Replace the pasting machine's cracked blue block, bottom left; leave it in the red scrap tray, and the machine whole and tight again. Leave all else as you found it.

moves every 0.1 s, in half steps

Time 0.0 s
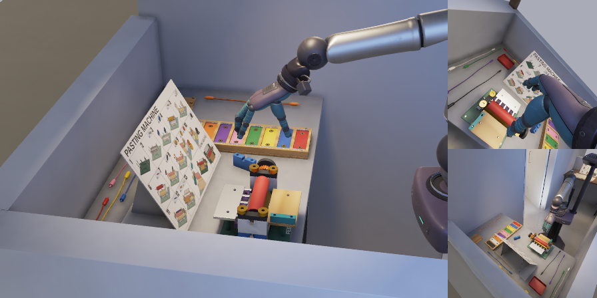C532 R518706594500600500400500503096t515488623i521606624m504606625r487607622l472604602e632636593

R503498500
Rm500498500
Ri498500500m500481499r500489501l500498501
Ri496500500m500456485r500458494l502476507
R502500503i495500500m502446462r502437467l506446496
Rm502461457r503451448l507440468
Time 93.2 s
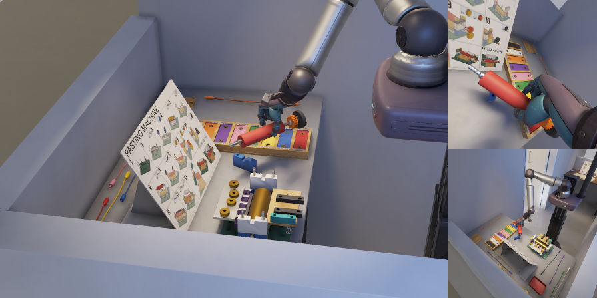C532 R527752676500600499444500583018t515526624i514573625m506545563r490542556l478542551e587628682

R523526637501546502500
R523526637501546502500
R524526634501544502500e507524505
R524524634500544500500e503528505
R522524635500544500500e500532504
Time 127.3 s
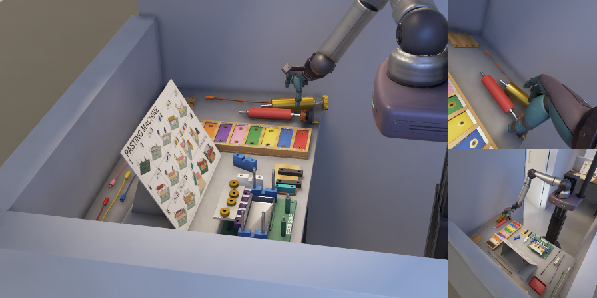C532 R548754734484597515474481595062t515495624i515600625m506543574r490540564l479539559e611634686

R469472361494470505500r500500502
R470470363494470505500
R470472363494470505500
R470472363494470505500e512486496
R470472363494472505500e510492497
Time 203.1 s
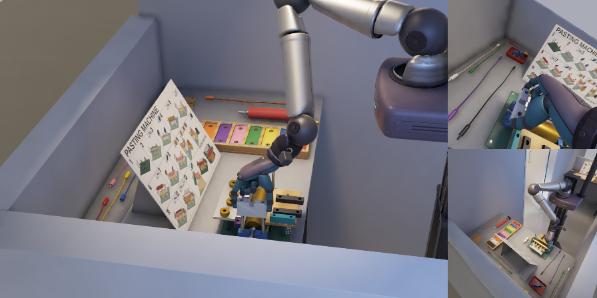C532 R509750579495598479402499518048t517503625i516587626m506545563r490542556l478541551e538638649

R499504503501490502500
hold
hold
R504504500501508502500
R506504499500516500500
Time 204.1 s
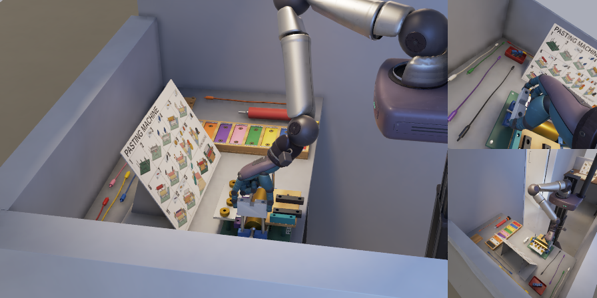C532 R510750579495598480402499520048t515503625i516587626m506545563r490542556l478541551e539638649

hold
hold
hold
R506504504500504500500
R507504505500508500500
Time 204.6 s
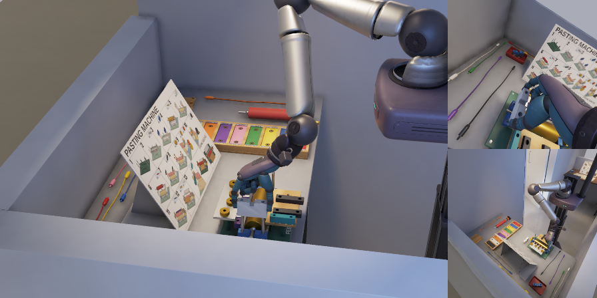C532 R509750579495598479402499519048t515502625i516587626m506545563r490542556l478541551e539638650

R507504505t501530498
hold
R499500498501492502500
R495498494501484502500
R495498494501484502500
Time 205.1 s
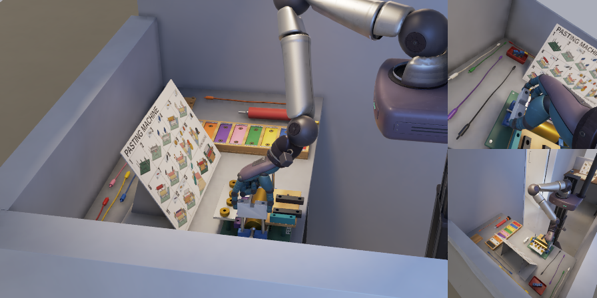C532 R509750579495598480401499516048t516502625i515587626m506545563r490542556l478541551e539638649

Rt502530498
R500498500498500501500
R503498501498506501500
R504496503
R503498501500504500500
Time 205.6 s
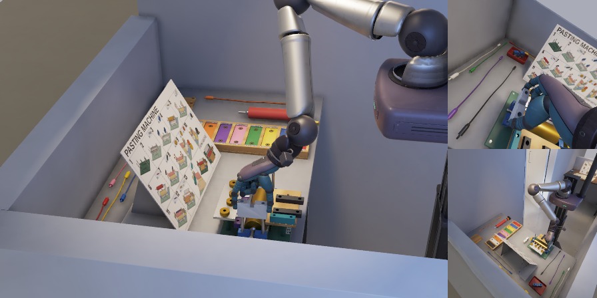C532 R509750579495598479401499517048t517502625i516587626m506545563r490542556l478541551e539638650

R503498501
hold
hold
R503518501
R503538501
R503556501
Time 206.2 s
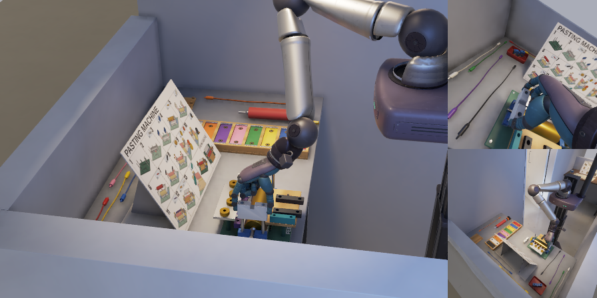C532 R510752579495598479402499518048t517502625i516587626m506545563r490542556l478541551e538640649

R502560499e500562500
R503554501e502556499
R503544501
R503526501
hold
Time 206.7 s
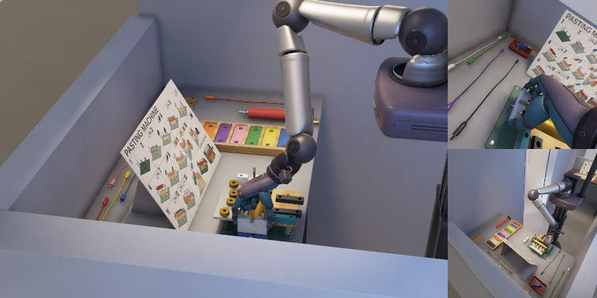C532 R510763579495598479402499518048t517502625i516587626m506545563r490542556l478541551e538651649

hold
R503502501
hold
hold
hold
Rt500518500i500483499
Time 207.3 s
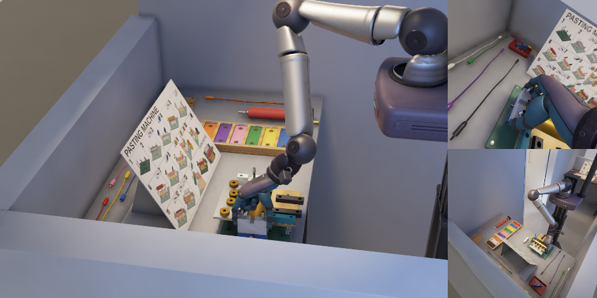C532 R510764579495598479402499518048t517502625i516587626m506545563r490542556l478541551e538651649

R502500499t500503500i500497500
R502498499t500498500i500502500
R502490499t500496500i501503500
R503454501t500494500i501508500m500500502r500499501l500499501
R504414503t499494500i500509500m500499506r500497503l501498503
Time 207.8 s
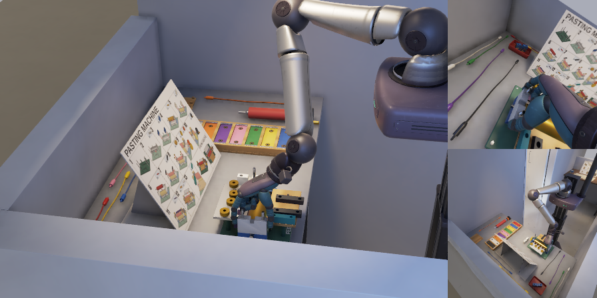C532 R509762579495598479402499517056t517497625i516592626m506545563r490542556l478541551e538649649

R502384513t499498500i499506500m500500506r500498506l501499505e514392515
R502384526m500500506l500499503e527384522
R504418561502502499500m500500505r500500503l500500502e544404538
R505458594504502498500m500499504r500500502l500500502e558428552
R504490619506502499500t499500500r500500502e567454562
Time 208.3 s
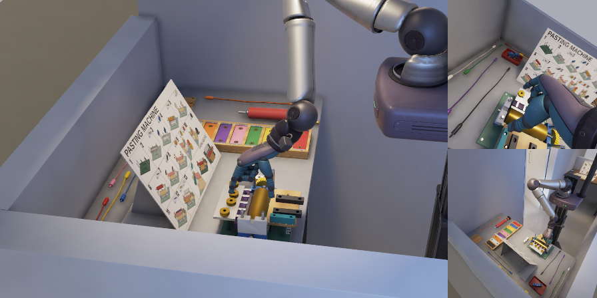C532 R510743587495598480402499518060t516495625i515598626m506544573r490540563l478539556e544628655

R502506629m500500501r500500502l500500502e573468564
R503512631504500500500m500500501r500500502e573474560
R503516631505500497500r500500502l500500502e574480557
R503514631e576484553
R504514628505500497500l501500501
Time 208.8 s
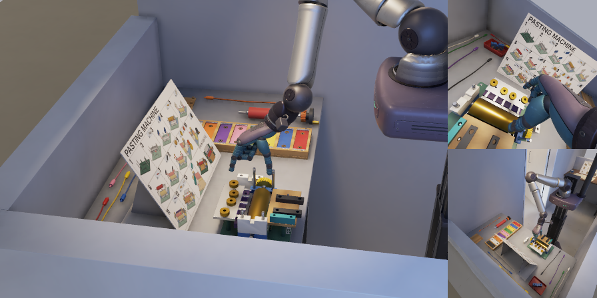C532 R510745615496599484402499518060t515495625i515598626m506543574r490540566l478539559e560623667

R505514630
R504518628506502499500
R504534619
R504556601504502500500
R502586566
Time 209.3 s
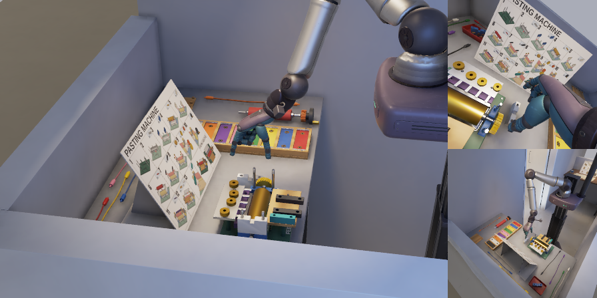C532 R510751641497599487402499519060t515495625i515598626m506543574r490540566l479539559e573624675

R502602535502500499500e508604521
R503580510e498582510
R503544501e500548504
Re501516502
hold
